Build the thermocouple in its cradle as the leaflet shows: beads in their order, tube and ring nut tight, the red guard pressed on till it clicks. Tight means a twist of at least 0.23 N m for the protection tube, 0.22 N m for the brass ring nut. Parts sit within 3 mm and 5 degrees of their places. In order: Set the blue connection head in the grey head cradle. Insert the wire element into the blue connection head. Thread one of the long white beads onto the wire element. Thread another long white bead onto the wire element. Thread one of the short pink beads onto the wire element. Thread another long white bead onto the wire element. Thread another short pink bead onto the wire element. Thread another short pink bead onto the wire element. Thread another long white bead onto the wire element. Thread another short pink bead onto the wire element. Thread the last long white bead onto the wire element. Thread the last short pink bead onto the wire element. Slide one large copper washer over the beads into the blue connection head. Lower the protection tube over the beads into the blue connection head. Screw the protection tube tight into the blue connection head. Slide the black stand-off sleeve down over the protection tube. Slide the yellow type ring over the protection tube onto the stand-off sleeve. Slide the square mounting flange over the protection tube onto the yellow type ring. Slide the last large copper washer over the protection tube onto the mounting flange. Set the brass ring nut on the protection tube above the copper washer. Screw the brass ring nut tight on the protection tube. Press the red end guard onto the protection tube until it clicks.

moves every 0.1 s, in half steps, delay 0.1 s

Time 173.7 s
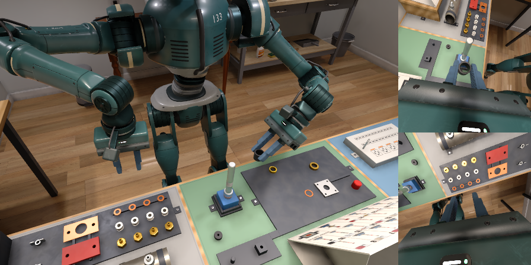C543 R462624348496600500404496473036e396556378 L543633366434571475465500594027e610620444

L456496483500500500500
L477500489
L491500495
L494500497
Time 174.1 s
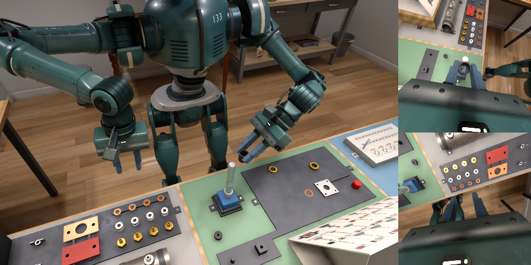C543 R462624348496600500404496473036e396556378 L533631362434571476466500594027e605620436

hold
hold
hold
L486504496
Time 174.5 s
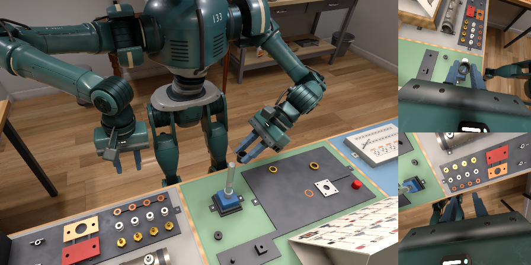C543 R462624348496600500404496473036e396556378 L532631362433571476466500594027e604620436

L473506493
L469508490
L473508493e479510488
L484512496
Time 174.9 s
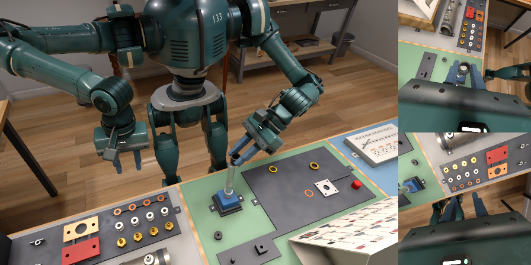C543 R462624348496600500404496473036e396556378 L527632361434571476466500594027e602621434

L494514497
L500522498
L500534500
L502558500
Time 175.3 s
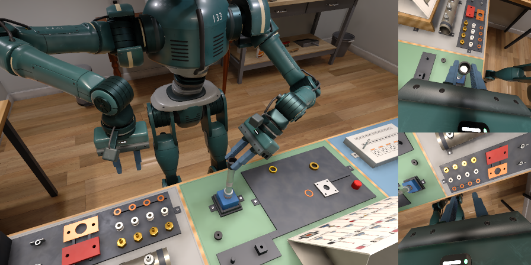C543 R462624348496600500404496473036e396556378 L525636360433571476466500594027e599623434

L502578500
L502588500
L500588500
L500580500
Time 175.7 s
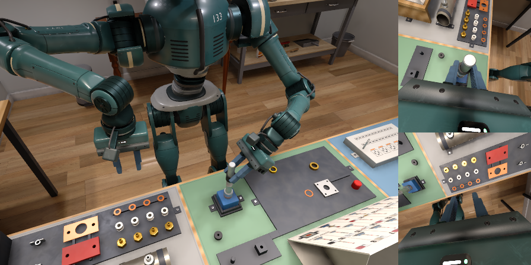C543 R462624348496600500404496473036e396556378 L525653360433570476466500594027e598628438

L502566500
L502544500
L500524500
L500512500
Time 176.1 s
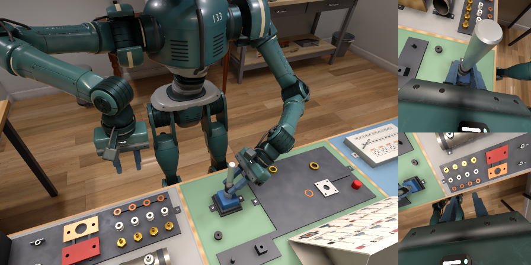C543 R462624348496600500404496473036e396556378 L525665360433570476466500594027e596632441

L500506500500500500510
hold
L500502500
hold
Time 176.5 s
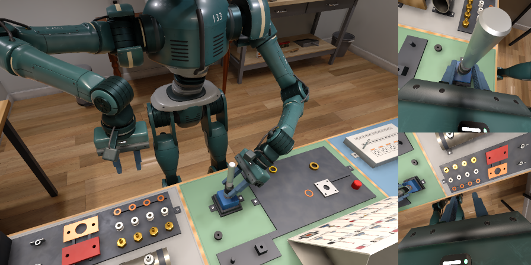C543 R462624348496600500404496473036e396556378 L525666360433570476466500594037e595632441

hold
hold
L519496506
L540494517500500500508
L565500533500496500500
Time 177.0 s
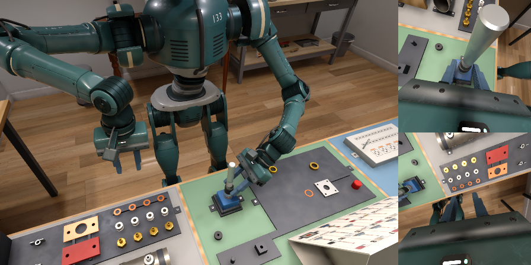C543 R462624348496600500404496473036e396556378 L528666361433570476466500594037e596632442

L579508549500492500500
L584518560500488500500e545494587
L583524564500486500500
L583528566500484500500
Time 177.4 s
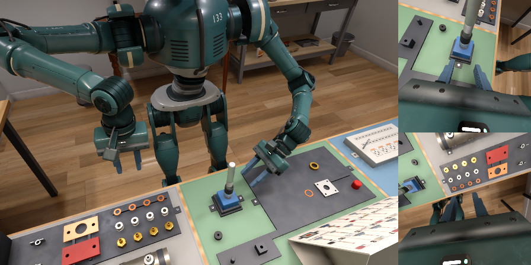C543 R462624348496600500404496473036e396556378 L545668372435570471459500591045e606630456

L583528566500484500500
L581526563500484500500
L580526561500486500500
L568522554500488500500
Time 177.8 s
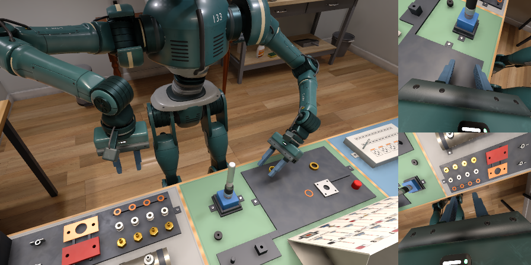C543 R462624348496600500404496473036e396556378 L563674386439570463448500586045e614624476

L554518542502490500500
L533512526502494500500
L519506514
L509504507500498500500
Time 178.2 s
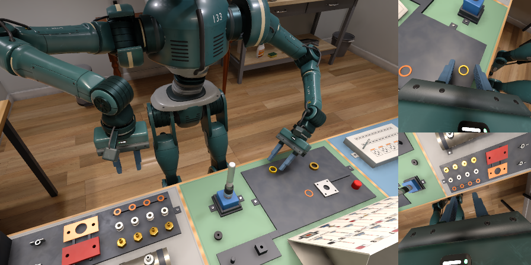C543 R462624348496600500404496473036e396556378 L573678394441571460443499582045e617617487

L504502502
hold
hold
L492512497500500498492
L485522494
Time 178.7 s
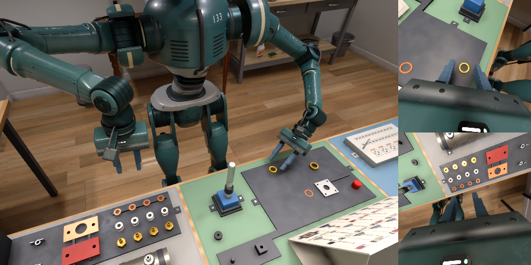C543 R462624348496600500404496473036e396556378 L574678394442570460443499582045e617616488

L485526494
L491524495
L494518497
L498512500
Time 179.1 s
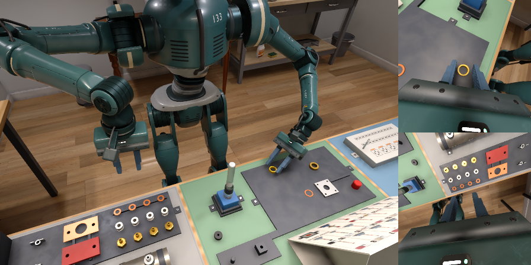C543 R462624348496600500404496473036e396556378 L571683393442571460443500582037e615620486

hold
L500504500
L500502500500500500485
L500500500
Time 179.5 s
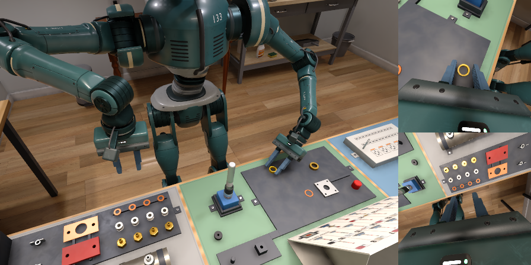C543 R462624348496600500404496473036e396556378 L571685393442571460443500582037e615621486

hold
hold
hold
hold
L500480500
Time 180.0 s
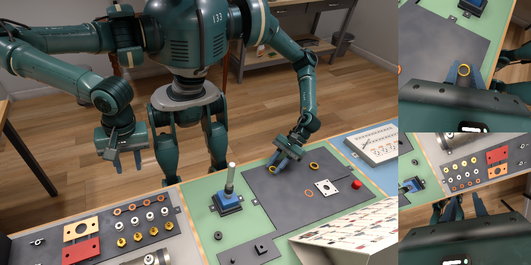C543 R462624348496600500404496473036e396556378 L571685393442571460443500582026e615621486

L496458498
L485434486500504500500
L471420475500508502500
L458416461500510502500
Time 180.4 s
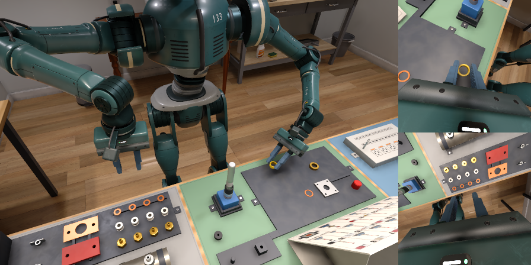C543 R462624348496600500404496473036e396556378 L569674391441571461444500583026e617618485

L447422454500512500500
L441426451500512500500
L441426449500512500500
L443424449500514502500
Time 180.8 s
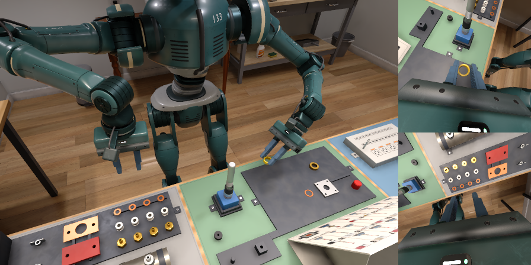C543 R462624348496600500404496473036e396556378 L558657382438571466451500587026e617620474

L443424451500514502500
L443426451500514502500
L441428449500514500500
L433440450500510500500
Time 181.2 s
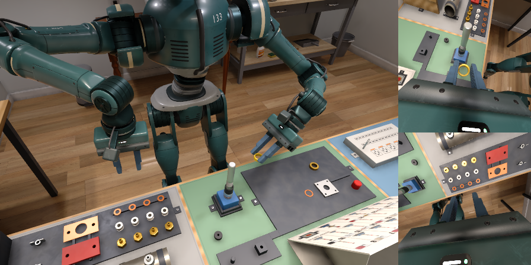C543 R462624348496600500404496473036e396556378 L545641371435570473461500592026e613621455

L425454453500508500500
L432474462
L445488472
L463498486
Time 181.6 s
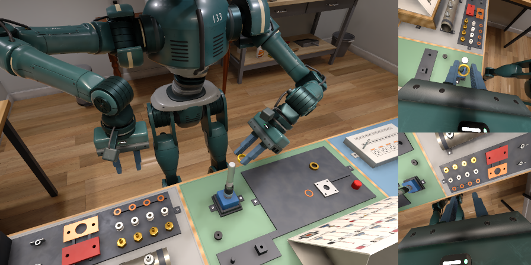C543 R462624348496600500404496473036e396556378 L530632362434571476466499594026e605620436

L481500492
L492502497
L496500498
L498500500
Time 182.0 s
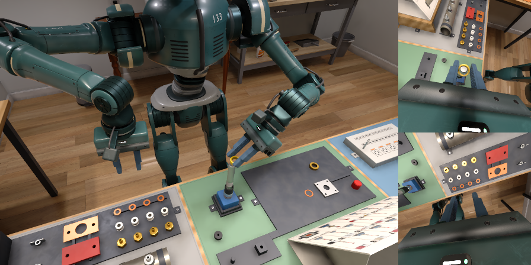C543 R462624348496600500404496473036e396556378 L526632360433571476466500594026e602620433

hold
hold
L494506499
L490510499
L492512499
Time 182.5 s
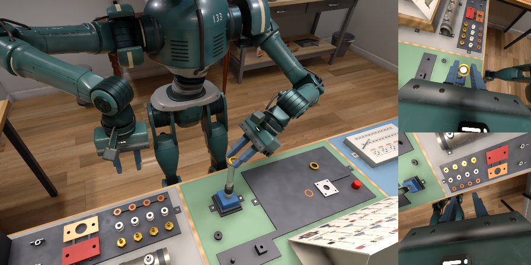C543 R462624348496600500404496473036e396556378 L525633360433571476466500594026e601620433

L498514500
L500520500
L502528500
L502548500
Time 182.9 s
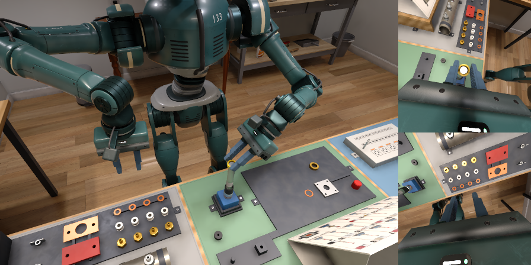C543 R462624348496600500404496473036e396556378 L525637360433570476466500594026e601622433

L500568500
L500578500
L500576500
L502564500e484524516
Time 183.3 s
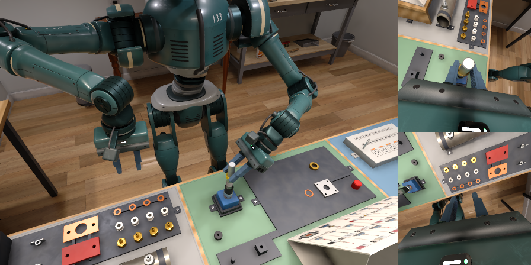C543 R462624348496600500404496473036e396556378 L525651360433570476466499594026e599626437

L502548500
L500530500
L500518500
hold
